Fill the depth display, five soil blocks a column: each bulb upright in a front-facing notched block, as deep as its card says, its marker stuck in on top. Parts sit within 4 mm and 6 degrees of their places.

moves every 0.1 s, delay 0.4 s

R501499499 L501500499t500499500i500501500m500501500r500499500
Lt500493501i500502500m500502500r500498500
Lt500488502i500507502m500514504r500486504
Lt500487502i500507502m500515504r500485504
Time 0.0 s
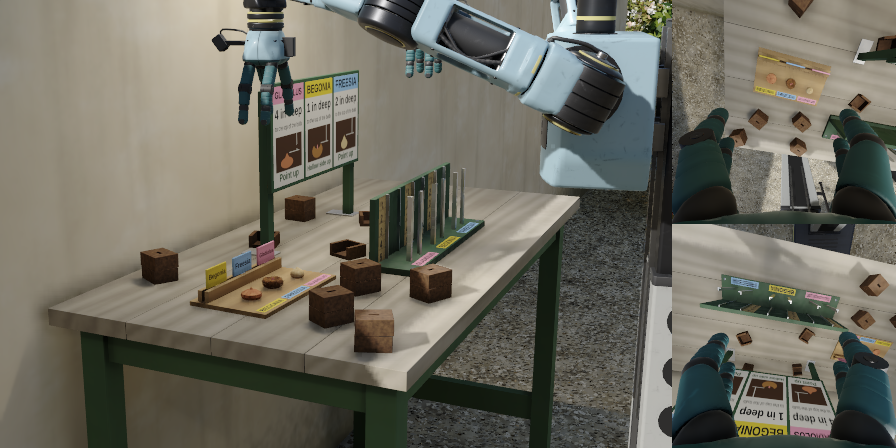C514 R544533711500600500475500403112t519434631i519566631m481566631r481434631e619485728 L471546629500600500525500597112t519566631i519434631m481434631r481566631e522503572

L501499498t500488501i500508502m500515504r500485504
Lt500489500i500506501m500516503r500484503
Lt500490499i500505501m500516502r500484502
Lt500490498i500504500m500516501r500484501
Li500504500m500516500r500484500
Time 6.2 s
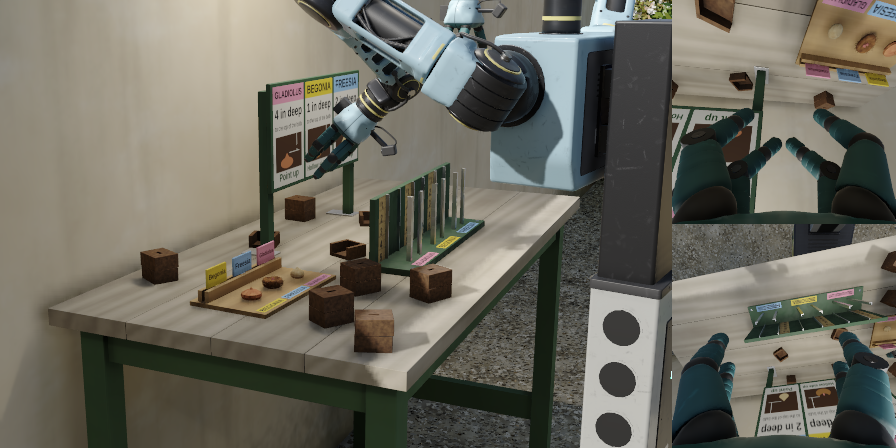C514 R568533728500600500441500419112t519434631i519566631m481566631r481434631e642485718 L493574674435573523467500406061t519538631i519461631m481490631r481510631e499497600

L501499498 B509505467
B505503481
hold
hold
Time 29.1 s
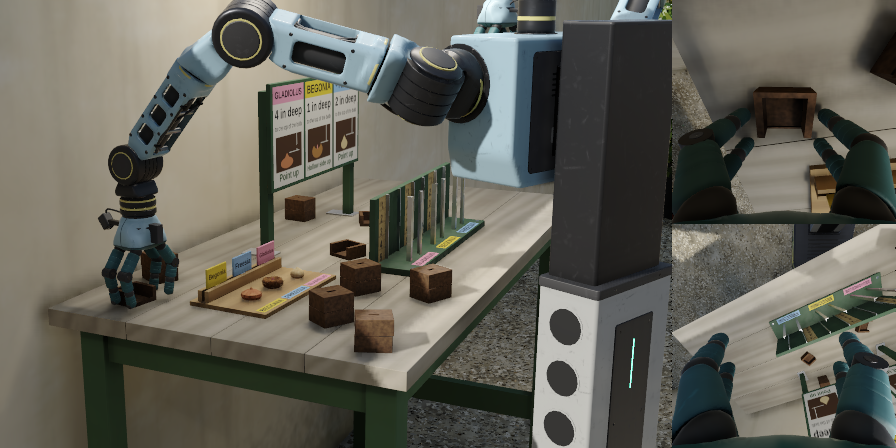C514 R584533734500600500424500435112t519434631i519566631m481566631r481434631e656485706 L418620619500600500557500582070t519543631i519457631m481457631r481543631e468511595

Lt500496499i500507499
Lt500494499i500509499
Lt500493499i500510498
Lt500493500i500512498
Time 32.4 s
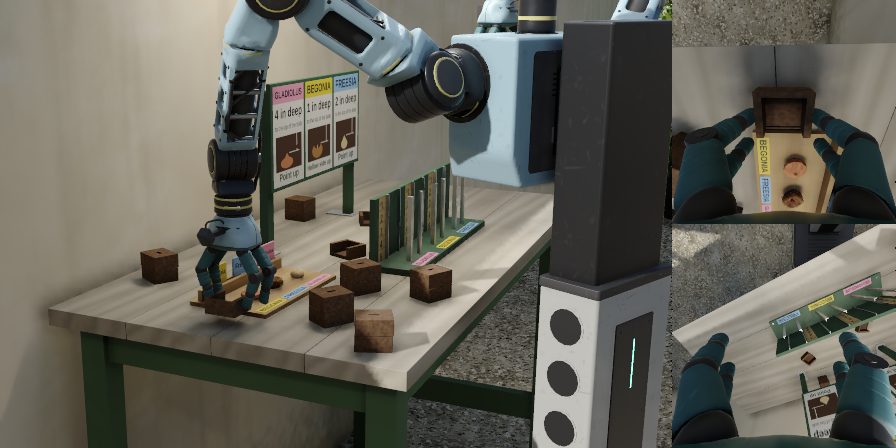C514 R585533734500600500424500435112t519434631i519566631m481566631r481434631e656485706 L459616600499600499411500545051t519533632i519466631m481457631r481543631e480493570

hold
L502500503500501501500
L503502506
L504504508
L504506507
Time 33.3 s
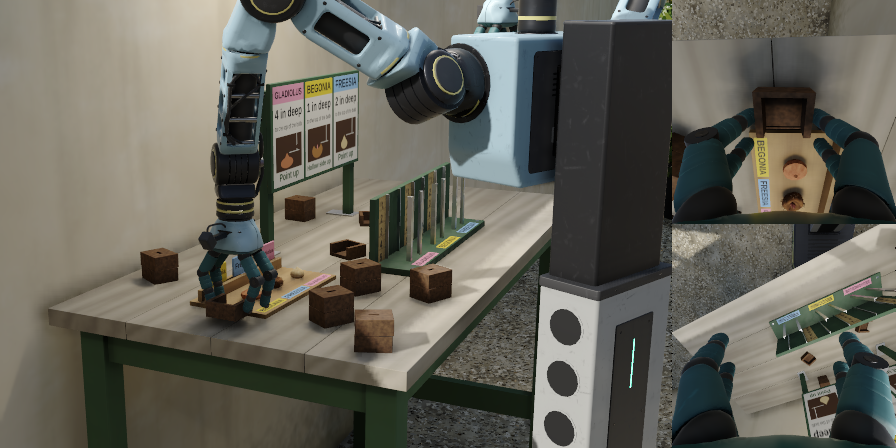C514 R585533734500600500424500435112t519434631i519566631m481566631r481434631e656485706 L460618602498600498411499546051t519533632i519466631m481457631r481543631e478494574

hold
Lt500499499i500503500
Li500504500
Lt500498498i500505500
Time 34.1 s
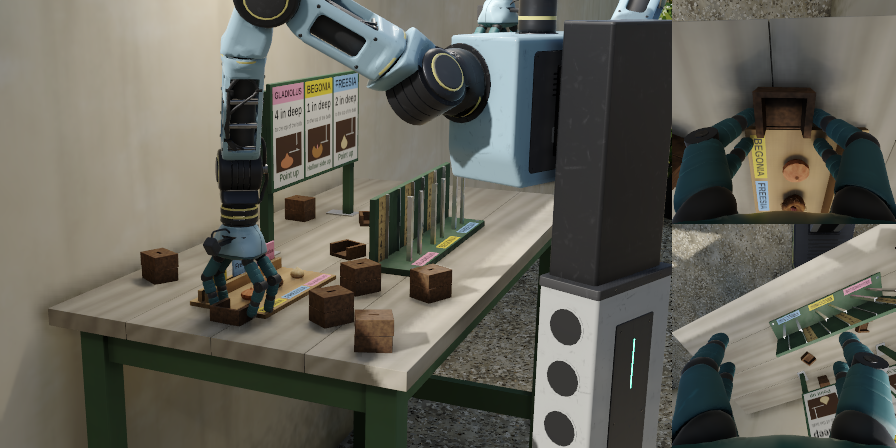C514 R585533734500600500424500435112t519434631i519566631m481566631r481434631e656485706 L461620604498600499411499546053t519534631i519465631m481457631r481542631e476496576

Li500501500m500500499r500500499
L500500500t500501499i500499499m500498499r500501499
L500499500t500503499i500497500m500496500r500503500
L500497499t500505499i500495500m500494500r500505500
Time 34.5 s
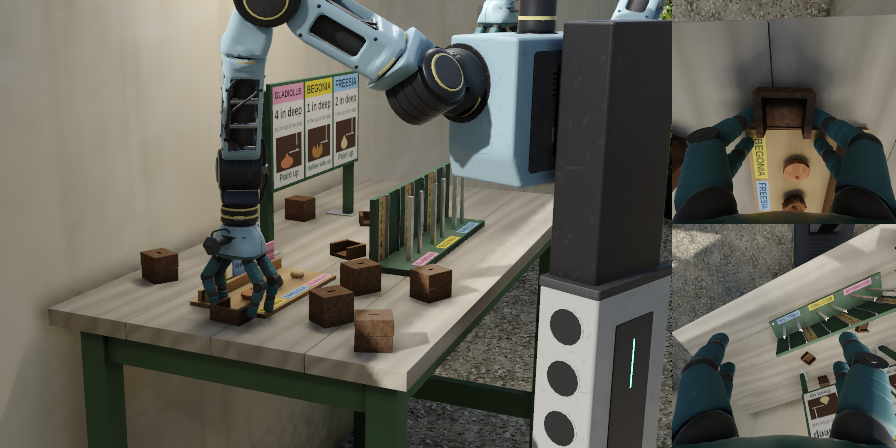C514 R585533734500600500424500435112t519434631i519566631m481566631r481434631e656485706 L461620604498600499411499546052t519534630i519466632m481457631r481543631e476496576

L501492499i500496500
L501486499t500505500i500494500m500498500r500499500
L501483500t500504501m500503500r500496500
L501483500m500505500
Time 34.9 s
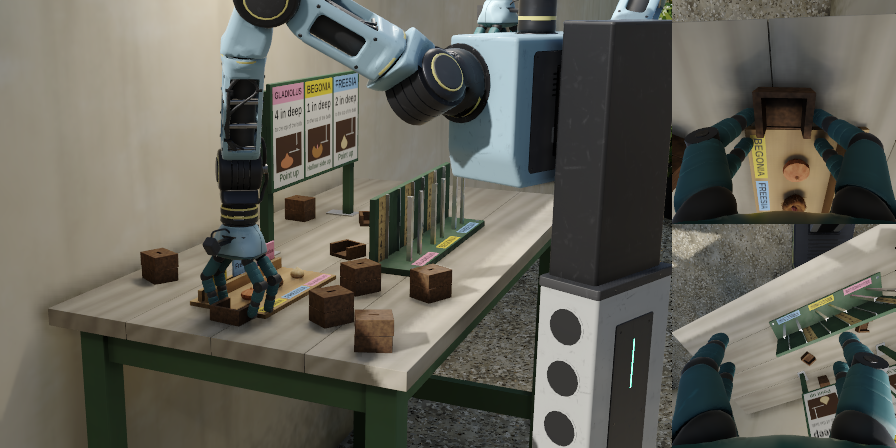C514 R584533734500600500424500435112t519434631i519566631m481566631r481434631e656485706 L461620604498600499411499546056t519536630i519464632m481456631r481544631e476496576

L501488500i500499499
hold
hold
hold
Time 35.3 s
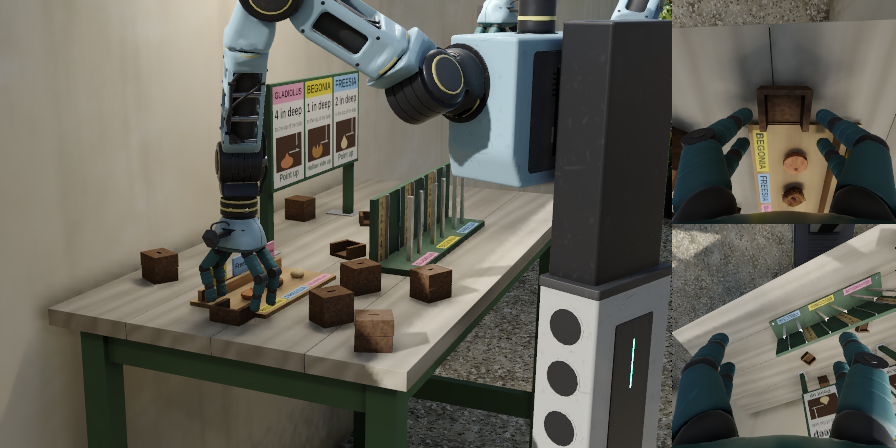C514 R585533734500600500424500435112t519434631i519566631m481566631r481434631e656485706 L461616604498600499412499547067t519541630i519459632m481453631r481546631e478493574

hold
hold
L502496502501498501500t500487500i500512500m500512500r500488500e502499498
L503493506502496503500e504496497
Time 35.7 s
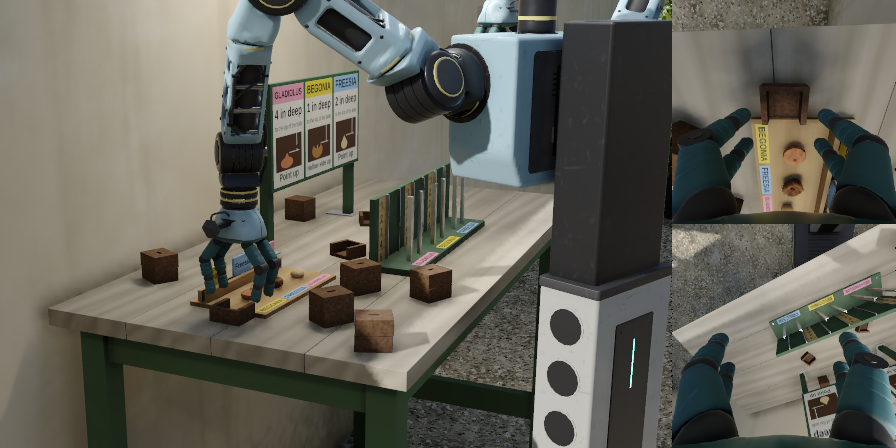C514 R584533734500600500424500435112t519434631i519566631m481566631r481434631e656485706 L461613604498600499411499547069t519543631i519458631m481457631r481543631e480491572

L506488515503492506500m500511500r500489500e506493497
L509486523505489508500t500494500i500511499m500511499r500489499e506494497
L512488530507485510500t500499500i500502500m500503500r500497500e502501492
L513493533509484511500t500493499i500510498m500510498r500490498e496510489
L511497528509486509500t500501500i500498500m500498500r500502500e493515490
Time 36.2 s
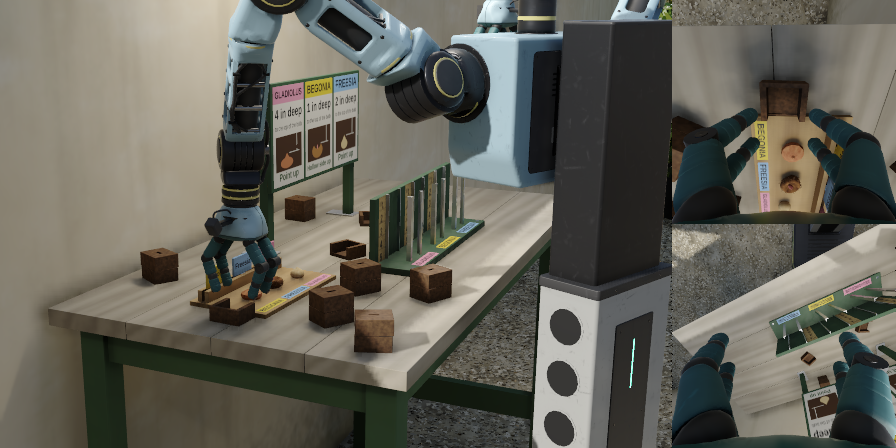C514 R584533734500600500424500435112t519434631i519566631m481566631r481434631e656485706 L461612605496600500410497544050t519532631i519467631m481466631r481534631e481491572

L507500519507490506500
L503502510504495503500i500495501
L502505504
L501505501
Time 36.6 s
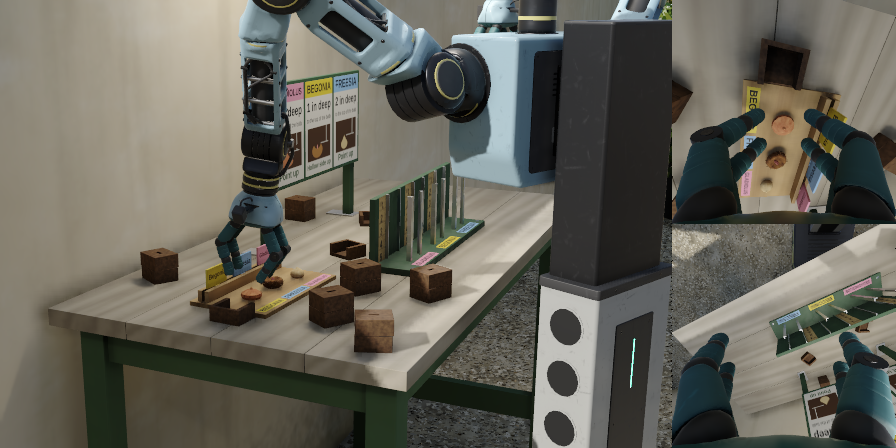C514 R585533734500600500424500435112t519434631i519566631m481566631r481434631e656485706 L465608617483598507405481525036t519526630i519475630m481474630r481526630e481492569

L501504500
hold
L501501499
hold
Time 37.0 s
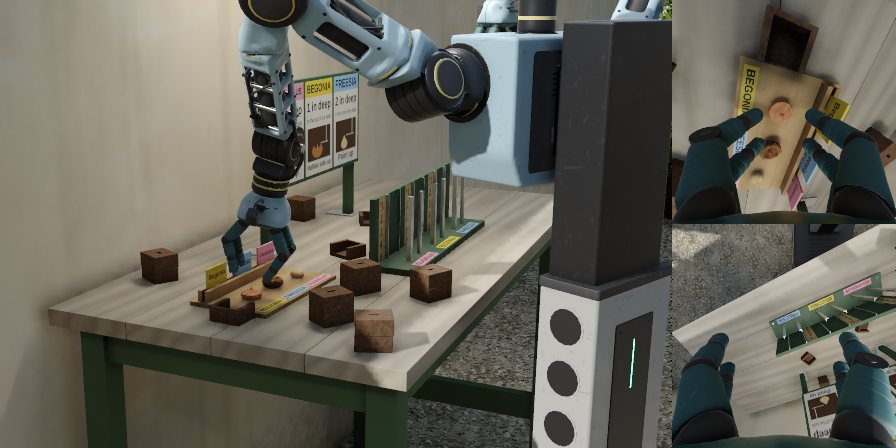C514 R585533734500600500424500435112t519434631i519566631m481566631r481434631e656485706 L466610620480597509405478521044t519530631i519470631m481470631r481530631e479496568

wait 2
L500504498t500495500i500505500m500504500r500495500
L500509497500500501500
L499513498m500504500
L499513499t500496500i500504500m500504500r500495500e492514500
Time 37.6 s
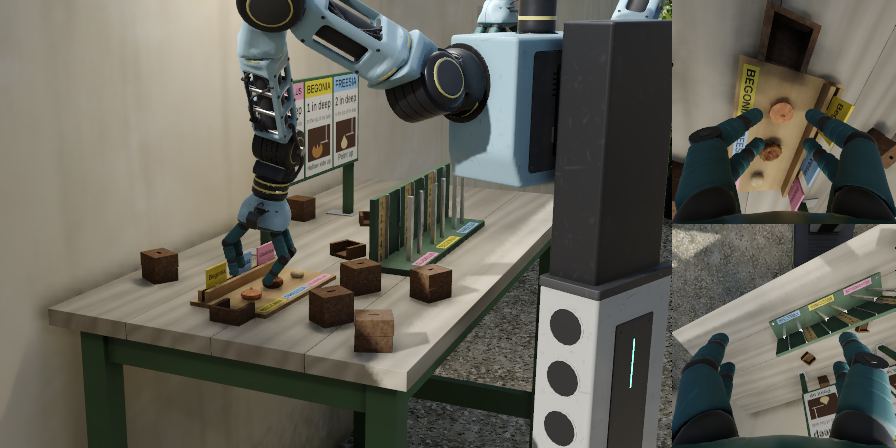C514 R585533734500600500424500435112t519434631i519566631m481566631r481434631e656485706 L466611620480597510405478521044t519530631i519470631m481470631r481530631e479496568

L498512500t500499500i500501500m500501500r500499500
L498510501t500495499i500508499m500507499r500493499
L499508501t500499500i500502500m500503500r500499500
L500506500t500496499i500507498m500507498r500493498
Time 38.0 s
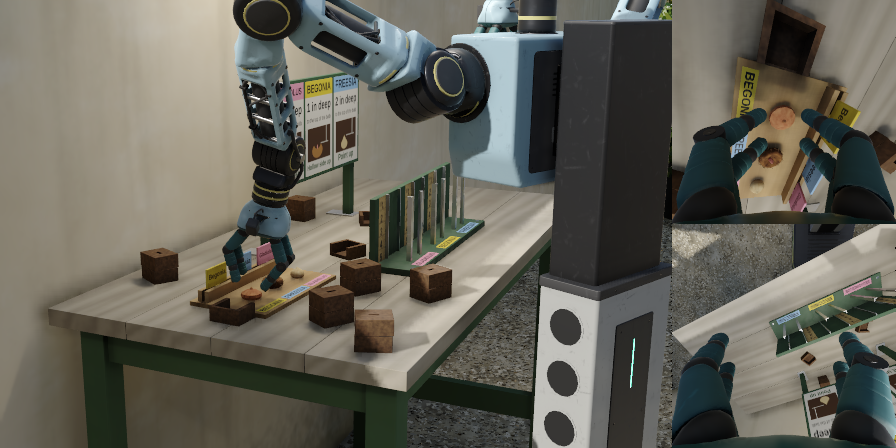C514 R585533734500600500424500435112t519434631i519566631m481566631r481434631e656485706 L465614619479597509405478521035t519525631i519474631m481473631r481526631e477499567

L500504499t500501501i500498501m500500501r500501501
Lm500499501
L501501499i500497501r500503501
hold
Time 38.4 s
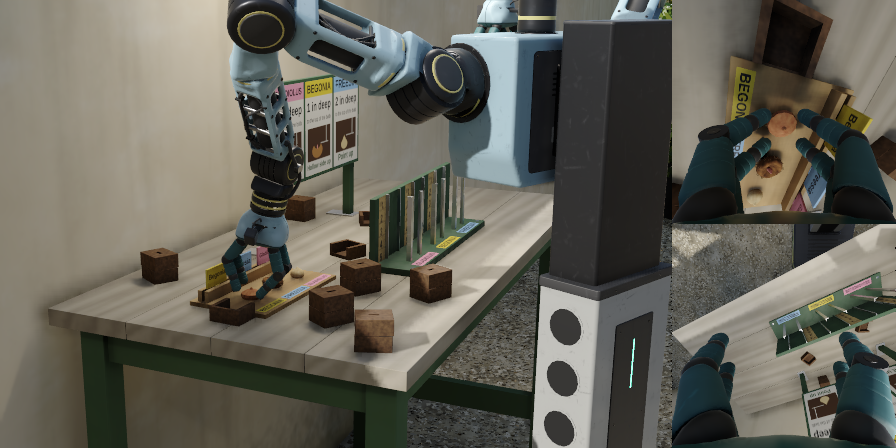C514 R585533734500600500424500435112t519434631i519566631m481566631r481434631e656485706 L465617620479597509405478521027t519522630i519479631m481478630r481522630e475503567

hold
hold
L502500494t500497499i500504499m500504499r500496499
L504500489500500499500t500491497i500512496m500513496r500487496
L504501485499503497500t500485495i500521492m500522492r500478492
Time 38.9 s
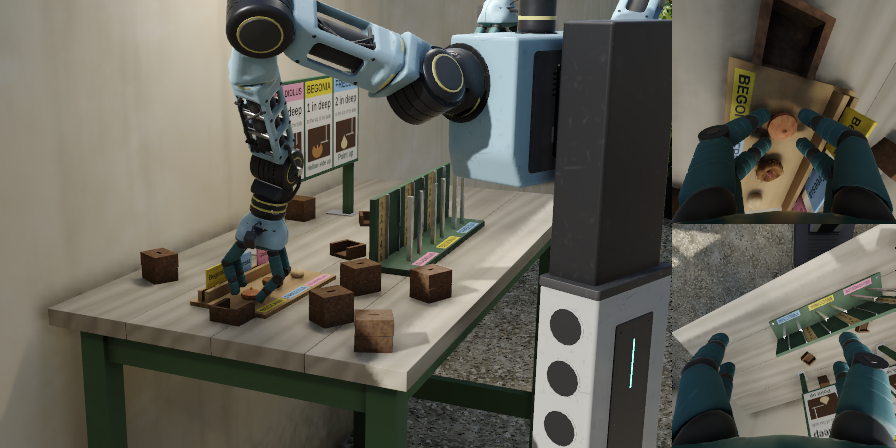C514 R585533734500600500424500435112t519434631i519566631m481566631r481434631e656485706 L465618620479597510405477521029t519523631i519478631m481478631r481523631e474505567

L504501484497508493500t500484493i500524489m500524489r500476489
L502502488493515489500t500490497i500514494m500514494r500486494
L499503494489519487500t500509504i500486506m500488505r500513506e496487533
L498503498482517491500t499512506m500486506r500518508e491496538
L498503498475512498500t499513505i500486506m500489504r500520508e488507537
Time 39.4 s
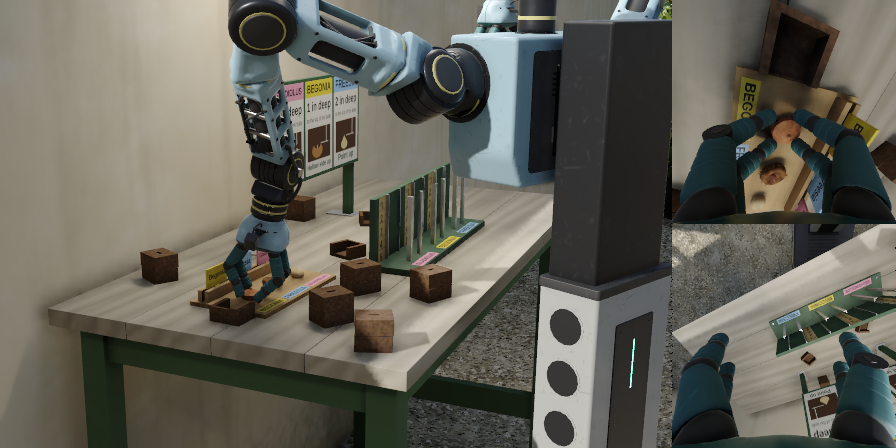C514 R585533734500600500424500435112t519434631i519566631m481566631r481434631e656485706 L466619616481598509405480523004t519512628i519491627m481491627r481509627e476502567

L498501496470506506500t499508502r500516506e486513540
L499497497469503512500t500502500r500503501e486520539
L499497496469501515500t500497499r500500501e486525542
L499498496471500515500r500499500e488528543
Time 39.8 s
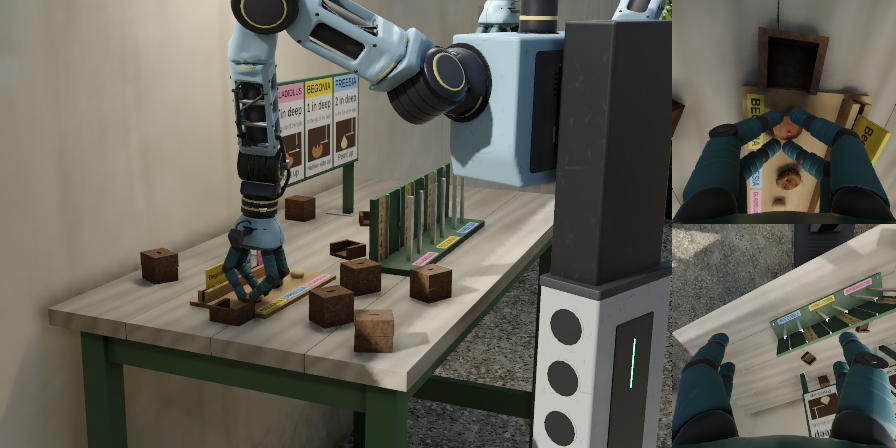C514 R585533735500600500424500435112t519434631i519566631m481566631r481434631e656485706 L466619614494600496410496543018t519519632i519485630m481484631r481514630e474499579

L499499497477500512500t500496499r500499500e491526535
L500500498484500508500e494522524
L502499501491500504500e495517510
L503499504r500499500
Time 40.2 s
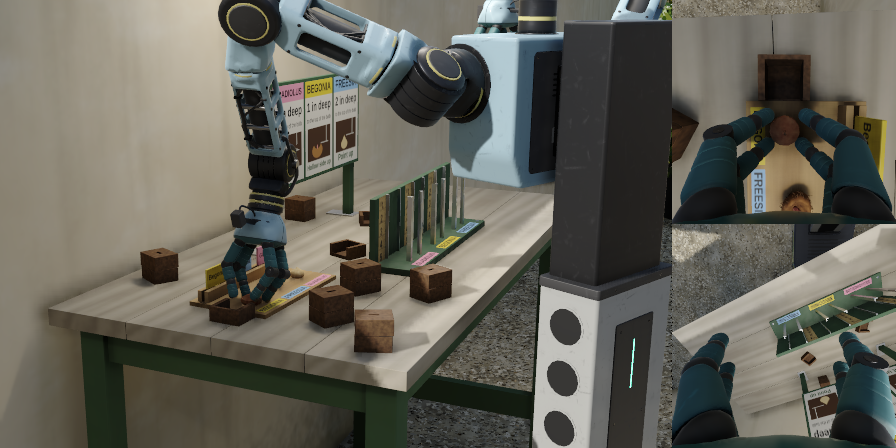C514 R585533734500600500424500435112t519434631i519566631m481566631r481434631e656485706 L465618612482592466412500547024t518522632i519482631m481481631r481520632e470503589

L503499504499500501500
hold
hold
hold
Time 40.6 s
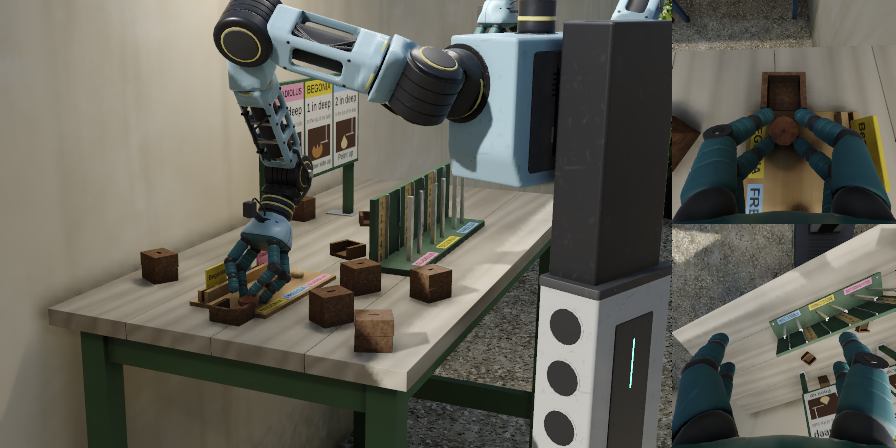C514 R585533734500600500424500435112t519434631i519566631m481566631r481434631e656485706 L465617612472579446411501546021t518519631i519482631m481481631r481519631e468512598

hold
hold
hold
hold
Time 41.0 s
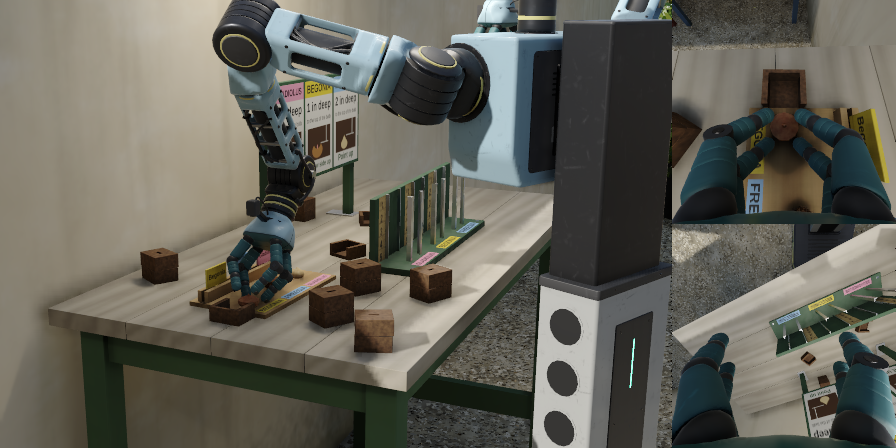C514 R585533734500600500424500435112t519434631i519566631m481566631r481434631e656485706 L465617613471579445411500547021t518519631i519482631m481481631r481518631e468512599

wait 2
Lt500517500i500490500m500506501r500493500
Lt500519501i500488501
Lt500519500i500488501m500507501r500493500
Lt500512499i500488500m500507499r500494499
Li500488500r500496500
Li500489499
Li500491499m500502500
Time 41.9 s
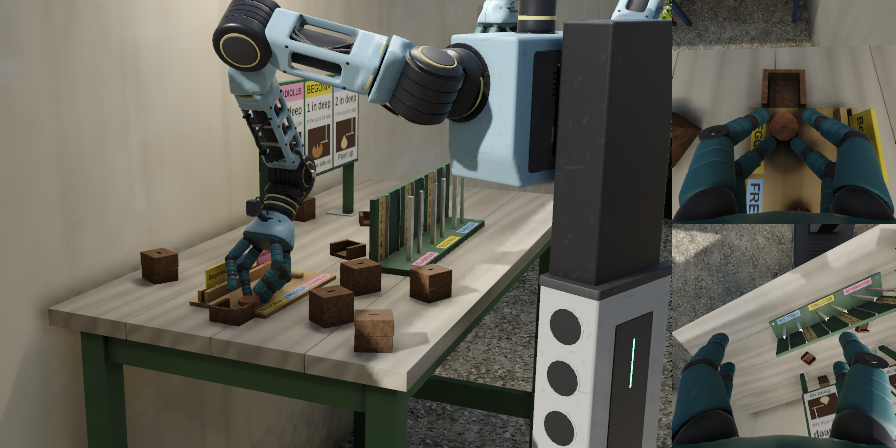C514 R585533734500600500424500435112t519434631i519566631m481566631r481434631e656485706 L465617613472579446411500547039t518531632i519476632m481485632r481514631e468512599

Lr500499500
hold
Li500499500
hold
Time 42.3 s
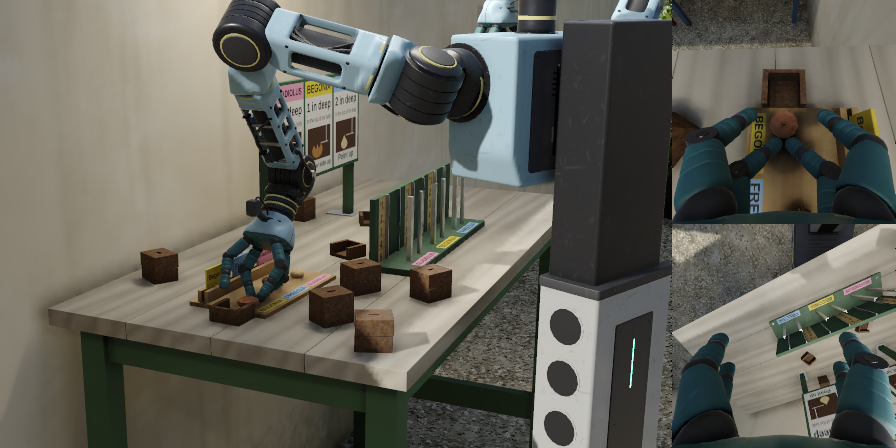C514 R585533734500600500424500435112t519434631i519566631m481566631r481434631e656485706 L465617613472579446411500547066t518543631i519461632m481491631r481509631e468512599

hold
L499500497
L497501494500499500500
L496501491
L496500490
L496500489
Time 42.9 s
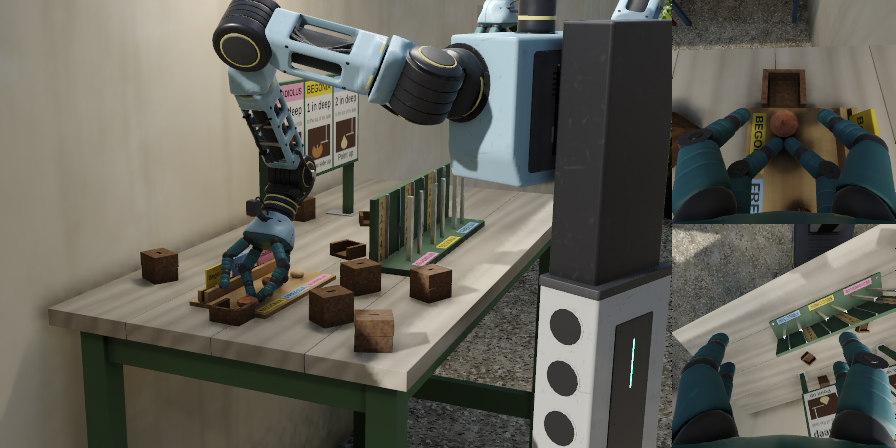C514 R585533734500600500424500435112t519434631i519566631m481566631r481434631e656485706 L465617613472579446411500547070t518543631i519457631m481492631r481508631e468512599

L496500489
L496500491
L496500491
L497500492m500499499e499502492
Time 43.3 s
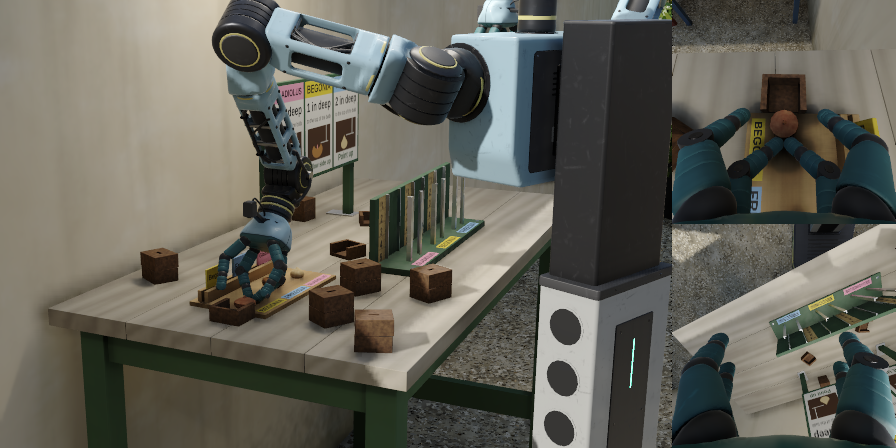C514 R585533734500600500424500435112t519434631i519566631m481566631r481434631e656485706 L464617611472579445411500546070t518543631i519457631m481492631r481508631e467512597

L497501492r500501500
L497501492m500499500
L497500492m500500501r500501500
L497500492
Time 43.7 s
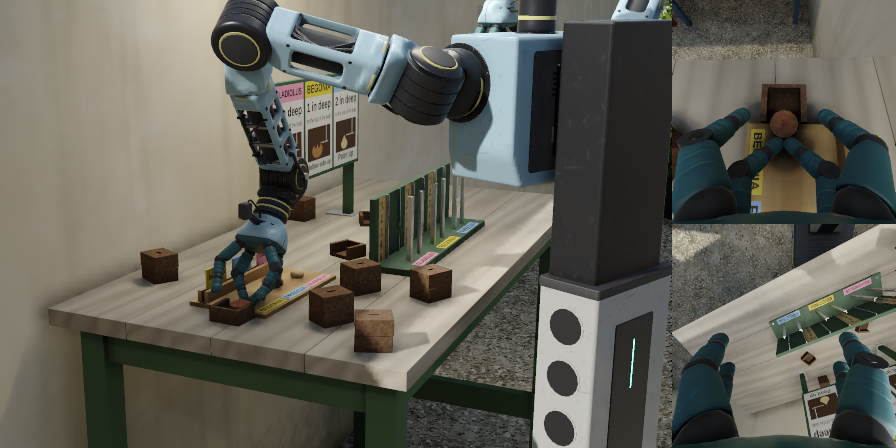C514 R585533734500600500424500435112t519434631i519566631m481566631r481434631e656485706 L462617608472579445411500546070t518543631i519457631m481492631r481508631e467511594

L497500493m500501501r500502501
L498501494r500501501
L498501494r500500501
Lm500499501
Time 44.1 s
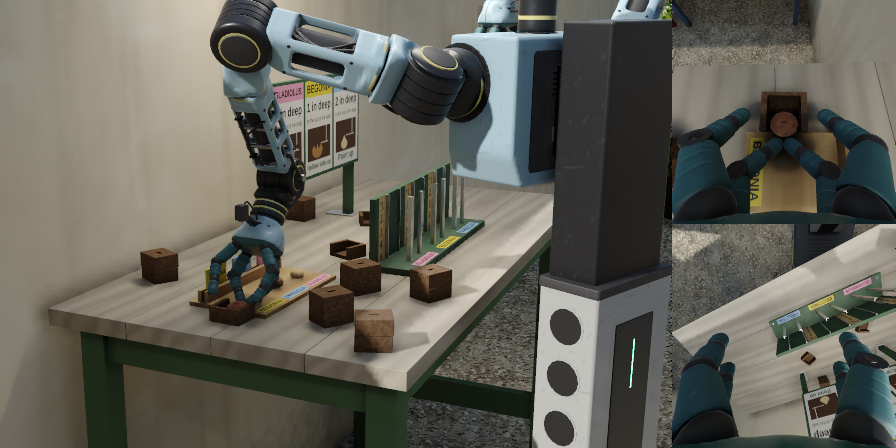C514 R585533734500600500424500435112t519434631i519566631m481566631r481434631e656485706 L461617605472579445411500546070t518543631i519457631m481492631r481508631e467512591

Lm500498501
Lm500497500
Lm500496500
Lm500495500
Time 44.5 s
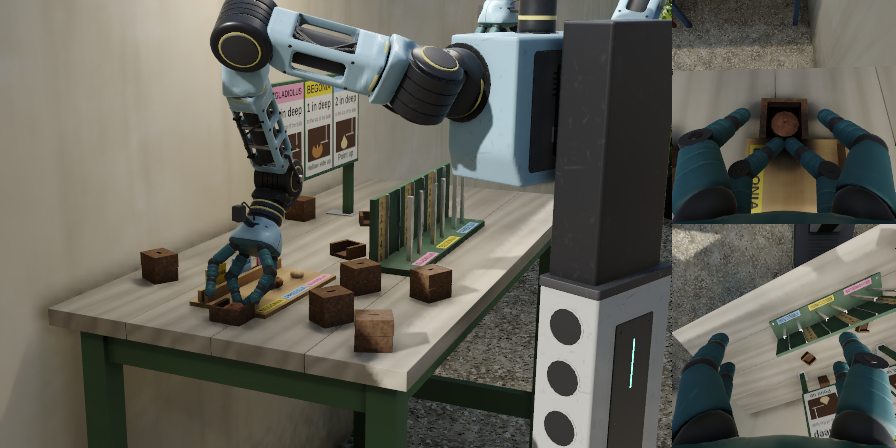C514 R585533734500600500424500435112t519434631i519566631m481566631r481434631e656485706 L460617603472579445411500546070t518543631i519457631m481493631r481508631e467511589

hold
L500500499503500499500
L500499500507500497500
L500499500513500493500m500504500r500501500
L501499499519500490500m500504500
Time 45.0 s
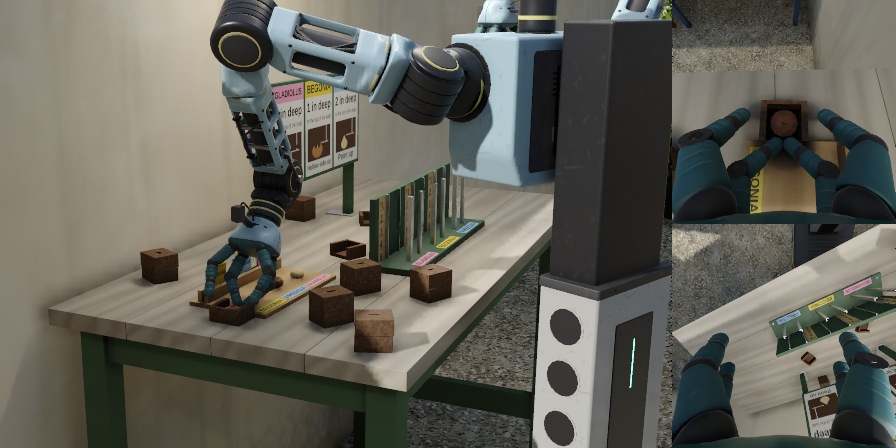C514 R585533734500600500424500435112t519434631i519566631m481566631r481434631e656485706 L460617603472579445411500546070t518543631i519457631m481490631r481507631e467511589

L501500499524500488500
L502502499527500487500e522503435
L502504499527501486500
L501505499526501487500
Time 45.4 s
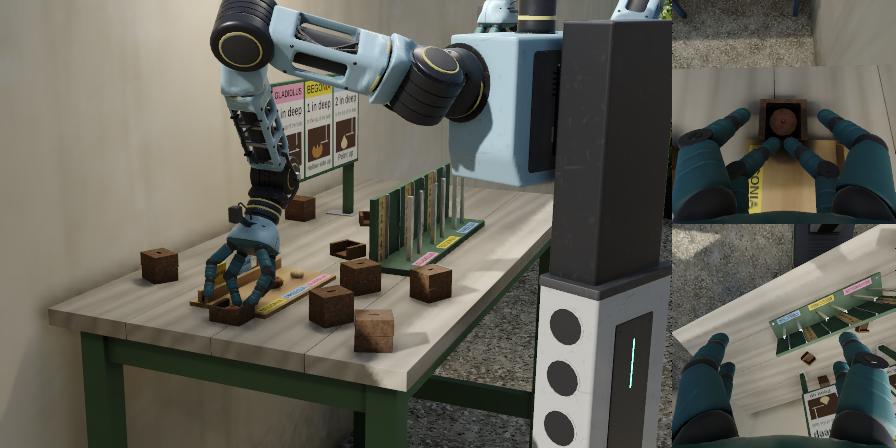C514 R584533734500600500424500435112t519434631i519566631m481566631r481434631e656485706 L460617603476585453411500546070t518543631i519457631m481490631r481508631e469511578

L500503499520500490500
L499502499514499494500
L499501499508500497500
L500502498
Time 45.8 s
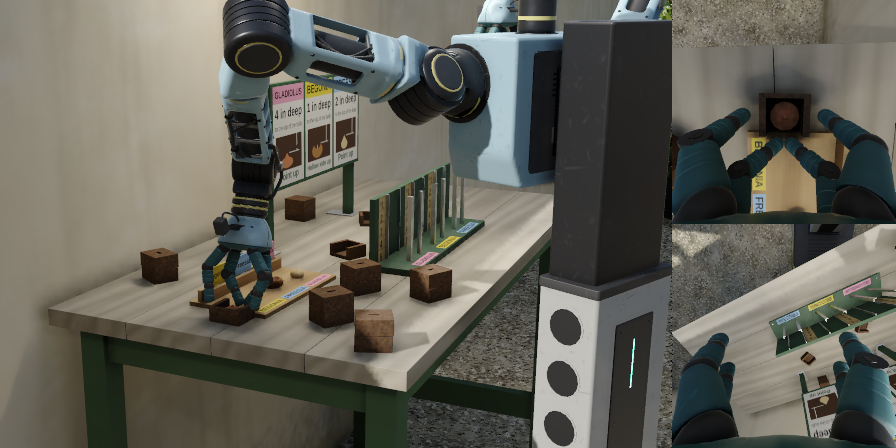C514 R585533734500600500424500435112t519434631i519566631m481566631r481434631e656485706 L460618603490597479411501546070t518543631i519457631m481492631r481508631e474511561

hold
L501501499
hold
hold
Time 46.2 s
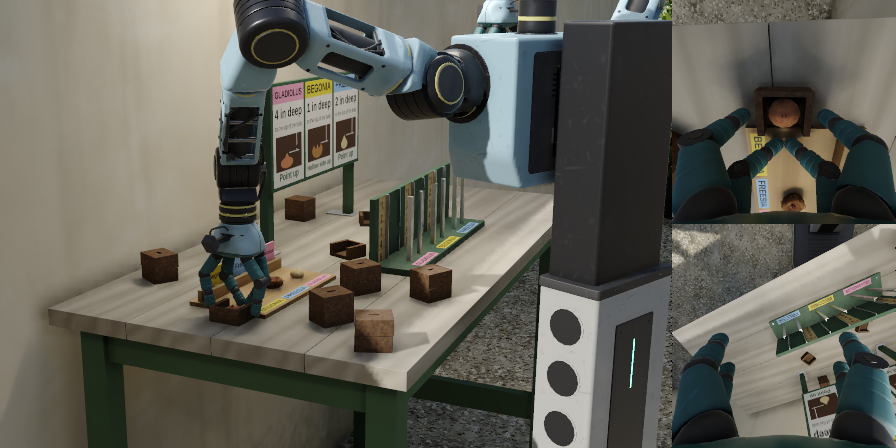C514 R584533734500600500424500435112t519434631i519566631m481566631r481434631e656485706 L460619604499600499411500546070t518543631i519457631m481492631r481508631e479508556

hold
Lt500490500i500510500m500494499r500506499
Lm500491501r500509501
Lm500491501r500510501
Lm500489502r500512502
Lt501497500i500505500m500488502r500513502
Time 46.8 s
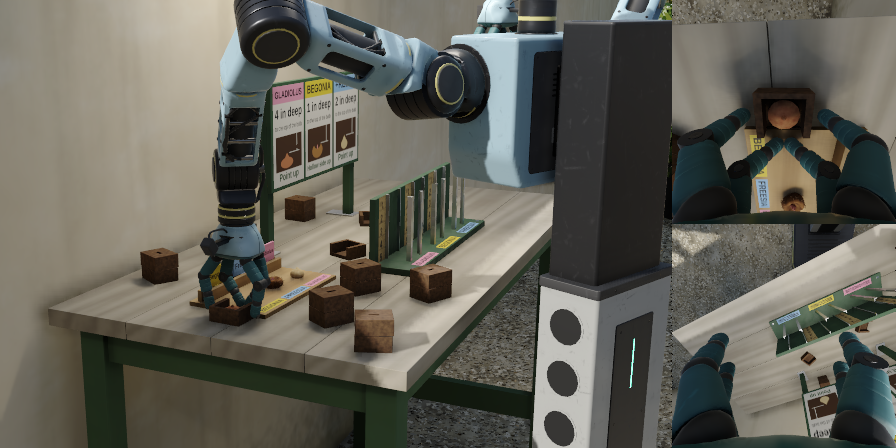C514 R585533734500600500424500435112t519434631i519566631m481566631r481434631e656485706 L460620604500600500411500546067t518541631i519459631m481492631r481509631e479508556

Lt501496500i500508499m500487502r500515502
L500501499t501494500i500510499m500486502r500515502
Lt500493500i500511498m500486501r500515501
Li500513498m500486501r500514501
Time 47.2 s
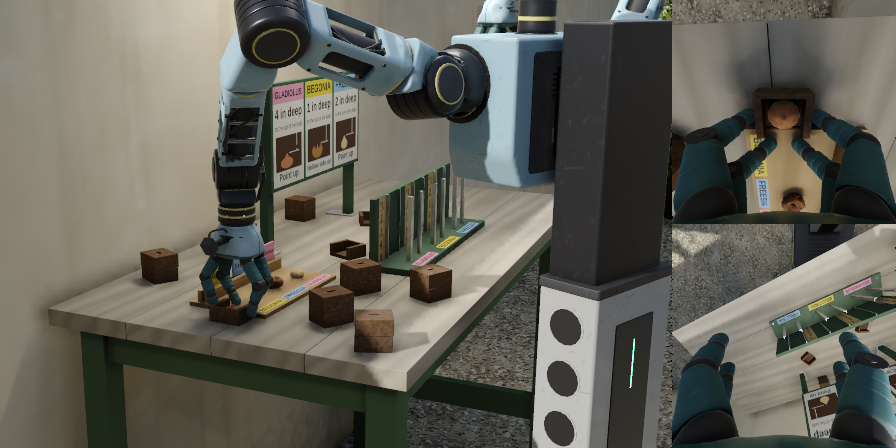C514 R585533734500600500424500435112t519434631i519566631m481566631r481434631e656485706 L460620604500600500411500546054t518534631i519465631m481482632r481520632e479508556

Lt499492499i500514498m500487500r500513500
hold
hold
hold
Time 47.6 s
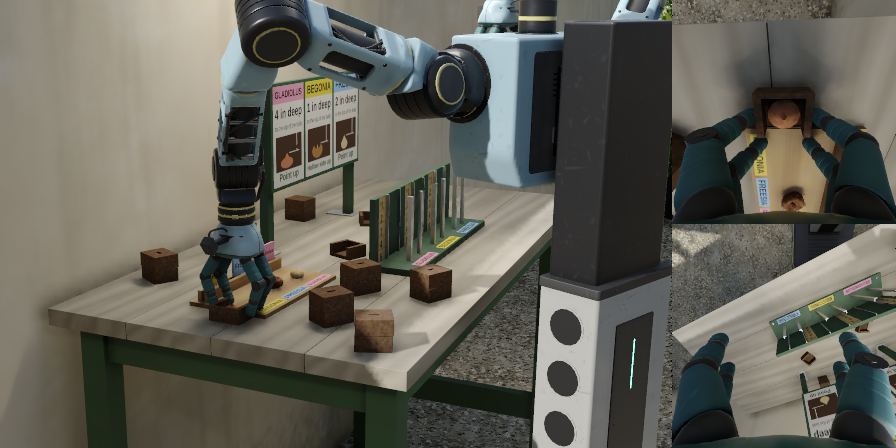C514 R585533734500600500424500435112t519434631i519566631m481566631r481434631e656485706 L460620604500600500411500546052t519533632i519466631m481472633r481531633e479508556

hold
Le502511490
Le504520483
Le506527478
Lt501499499i500502500m500494497r500503497e507528478
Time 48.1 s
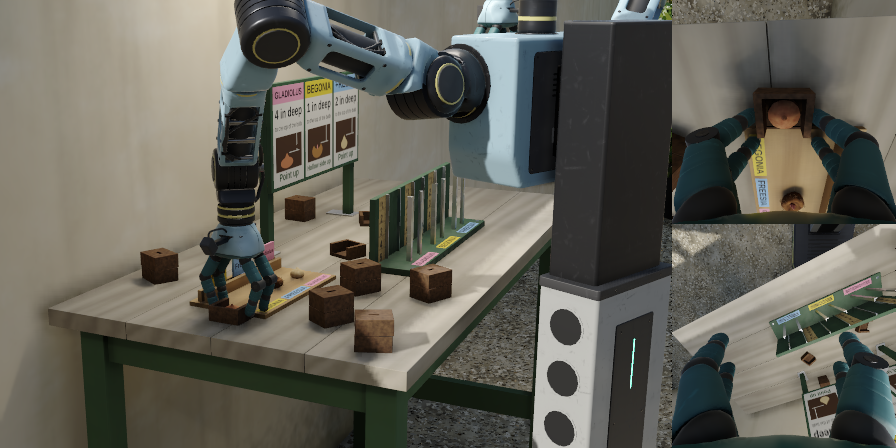C514 R585533734500600500424500435112t519434631i519566631m481566631r481434631e656485706 L460620604500600500411500546051t518533632i519466631m481464633r481541633e479508556

Lt501498499i500503500r500505497e506524483
Lt501497498i500504499m500495497r500505497e506523486
Lt500495498i500507499m500498499r500499499e505518489
Lt500494499i500508499m500500501r500497501e506518489
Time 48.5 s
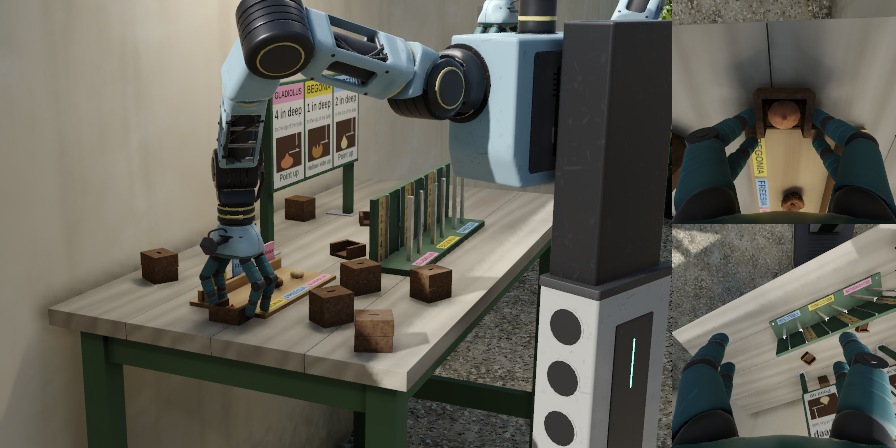C514 R585533734500600500424500435112t519434631i519566631m481566631r481434631e656485706 L460620604500600500411500546051t518533632i519466631m481462633r481542633e480512551

Lt499494500i500510499r500496501e504516493
Le505516492
Le504514494
Le504513494
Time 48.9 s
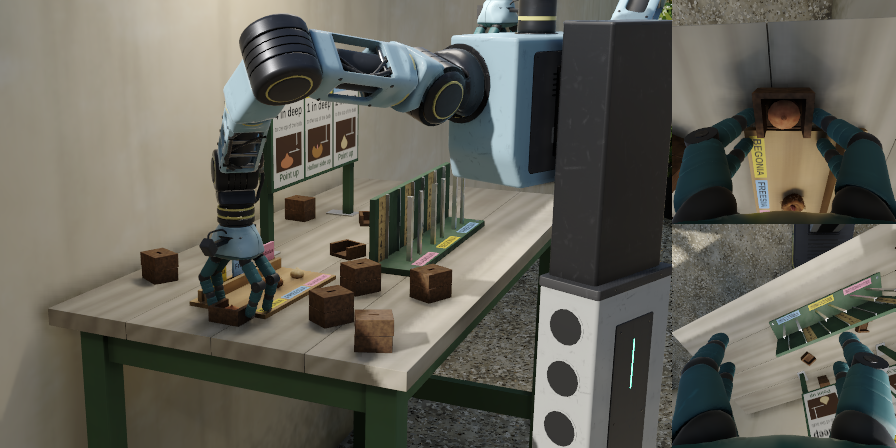C514 R584533734500600500424500435112t519434631i519566631m481566631r481434631e656485706 L460620603500600500411500546053t519534630i519465631m481456630r481546630e482520546

Le504513494
Le504512494
hold
hold
